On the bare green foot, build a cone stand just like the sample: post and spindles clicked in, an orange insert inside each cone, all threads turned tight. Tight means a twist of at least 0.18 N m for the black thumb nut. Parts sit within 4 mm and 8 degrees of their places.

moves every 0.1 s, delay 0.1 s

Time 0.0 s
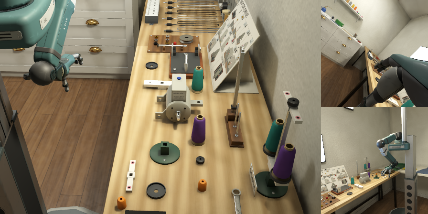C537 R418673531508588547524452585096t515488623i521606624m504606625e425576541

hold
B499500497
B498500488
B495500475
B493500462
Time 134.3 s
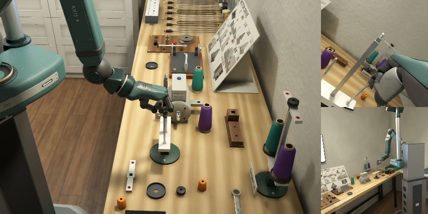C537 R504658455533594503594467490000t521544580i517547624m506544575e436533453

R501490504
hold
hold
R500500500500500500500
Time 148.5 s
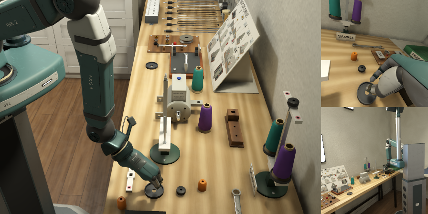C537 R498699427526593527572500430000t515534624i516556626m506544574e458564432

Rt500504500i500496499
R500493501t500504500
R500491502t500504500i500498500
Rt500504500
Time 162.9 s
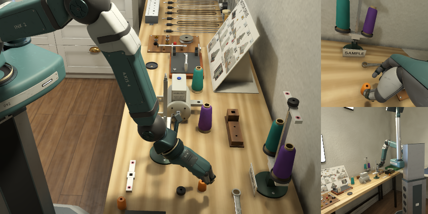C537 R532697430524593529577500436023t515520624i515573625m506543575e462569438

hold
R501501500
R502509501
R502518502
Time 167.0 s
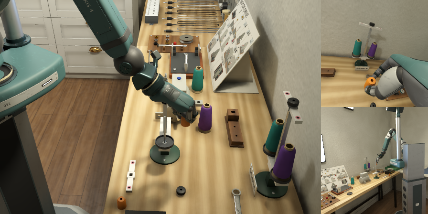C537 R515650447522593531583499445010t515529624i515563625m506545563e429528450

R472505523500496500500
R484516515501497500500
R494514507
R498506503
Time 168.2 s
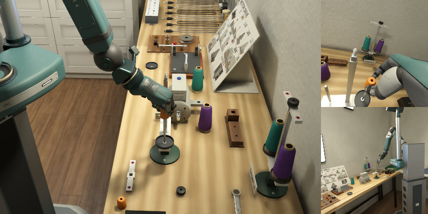C537 R504656455518593532586500450010t515529624i515563625m506545563e430529453

R500503500
hold
hold
hold
R499512500
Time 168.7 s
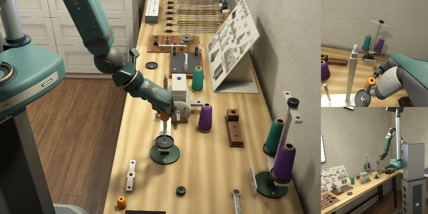C537 R504657455519593532586500450010t515529624i515563625m506545563e431530452

R500524500
R501534499
R501538499500500500500
R500535499
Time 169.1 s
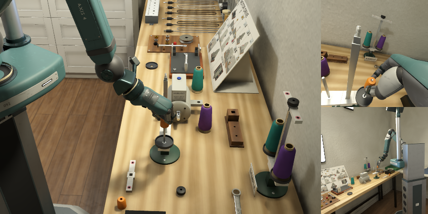C537 R504668455518593532586500450010t515529624i515563625m506545563e443538452

R499527499
R499518499
R500512500
R500509500
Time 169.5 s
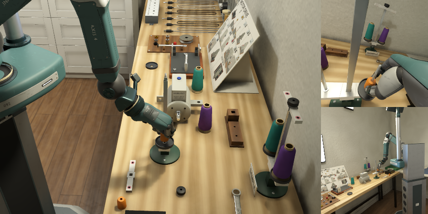C537 R504679455518593532586500450010t516529624i515563625m506545563e449546451

R500507500
hold
hold
hold
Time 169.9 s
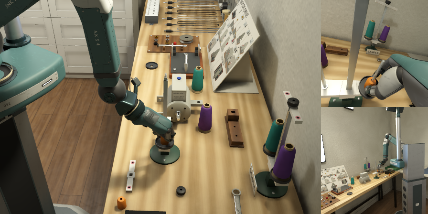C537 R504681455519593532586500450010t516529624i515563625m506545563e451547451

Rt500508498i501491498
Rt500503499i500497499
Rt500499500i500501500
Rt500497500i500503500
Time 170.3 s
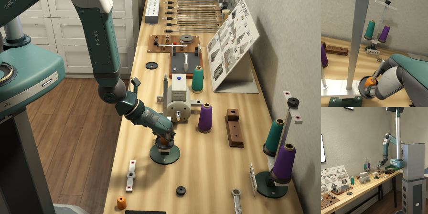C537 R504681455518593532586500450011t515528624i515564625m507545563e451547451

Rt500495500i500505500
Rt500492500i500508500m500499505
Rt500495500i500506500m500498507
Rm500499509
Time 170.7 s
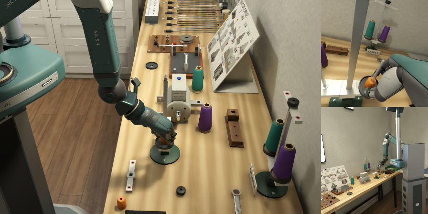C537 R504681455518593532586500450021t515521624i515572625m507543568e451547451

R499499499
R498492497500501500500m500501504
R497484494
R496481494500502500500m500500502
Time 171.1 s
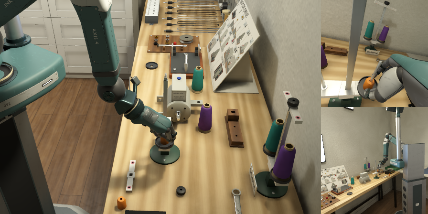C537 R504678454519593532586500449022t515521624i515572626m507544573e448544451

R496483494
R498490496
hold
hold
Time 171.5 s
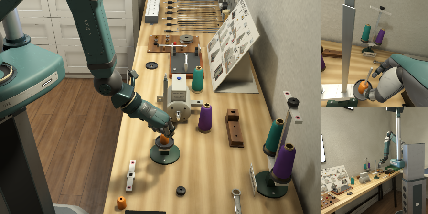C537 R502673452519593532585500448022t515521624i515572626m507543574e444540450

R499485501500500498500t500494500i500506500
R499468501500500496500t500491500i500509500
R498454502500499495500
R498448504499499496500
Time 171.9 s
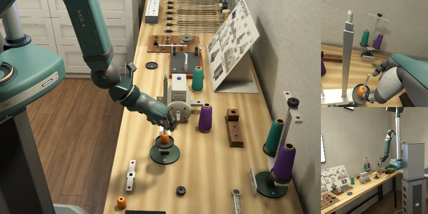C537 R502662453524592531585496448033t515514624i515580626m507543574e435532451

R499446508500498497500
R499447513500497499500
R501452524500494500500
R505459534500492500500
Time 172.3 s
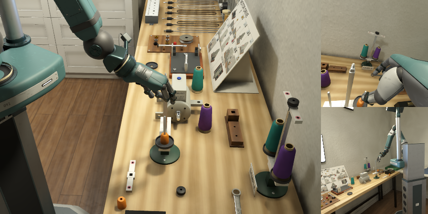C537 R502639458524591532588494452035t515512624i515581625m507543574e414521454

R515471542500490500500
R524483545500490500500
R533499542501491500500
R539512537501493500500
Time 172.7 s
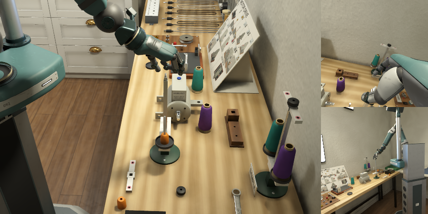C537 R511632476520592535593494465035t515512624i515581625m507543574e414521458

R541525530500495500500
R540533524500496500500
R537539520500497499500
R533543517501498499500
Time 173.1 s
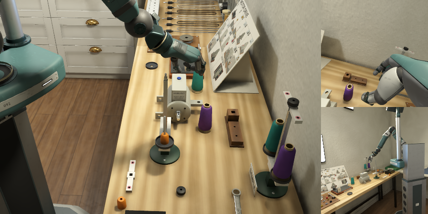C537 R527644487516592536596494471035t515512624i515581625m507543574e434532464

R528547515501498500500
R524549515
R520551514500498501500
R516551513499498503500
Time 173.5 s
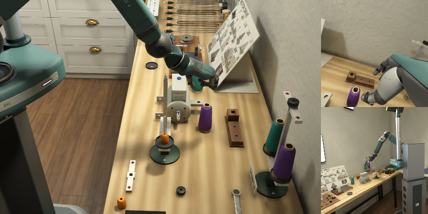C537 R537664494514592537596496474035t515512624i515581625m507543574e450547469

R511544511499498504500
R506534508500499503500
R503518504
R501506500500500500500
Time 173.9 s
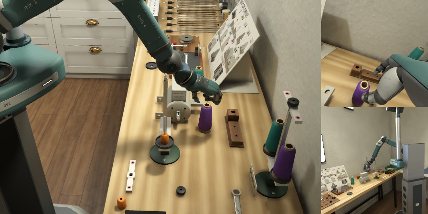C537 R541678498509593536597500476035t515512624i515581625m507543574e457559472

hold
hold
R500508502
R500516504
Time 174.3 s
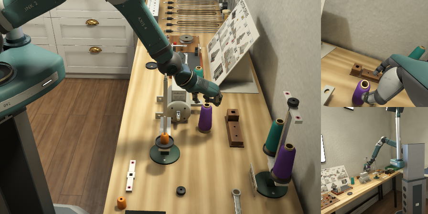C537 R541680498509593536597500476035t515512624i515581625m507543574e458560472

R501520505500499500500
R502518504
R501516504
R500513504500499500500
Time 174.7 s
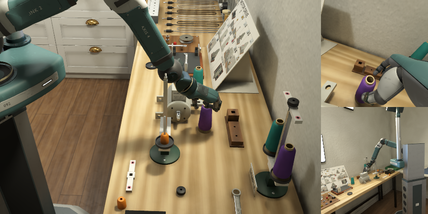C537 R541687500509593537597500477035t515512624i515581625m507543574e461566473

R500508502
hold
hold
Rt500506500i500495500
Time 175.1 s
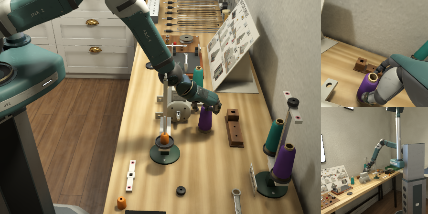C537 R541689501508593536597500478035t515512624i515581625m507543574e462568474

hold
Rt500506500i500495500
Rt500504500i500495500
Rt500503500i500495500
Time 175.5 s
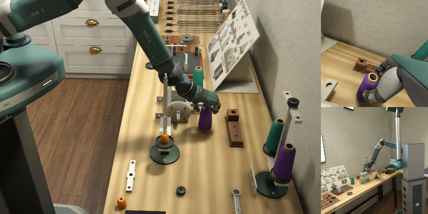C537 R541689501508593536597500478026t515519624i515575626m507543574e462568474

Rt500503500i500495500
Rt500504500i500494500
Rt500504500i500494500
Rt500501500i500499500
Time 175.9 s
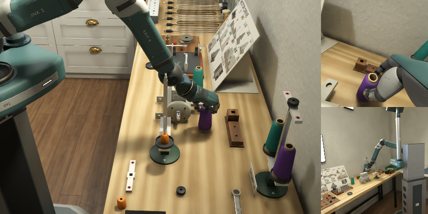C537 R541689501508593536597500478020t515521624i515570626m507543574e462568474

Rt500505499i501493498m500500499
Rt501512498i502487497m500500497
Rt501517496i502482495
Ri502484496m500500497
R500497500t501518496i502483496m500500497
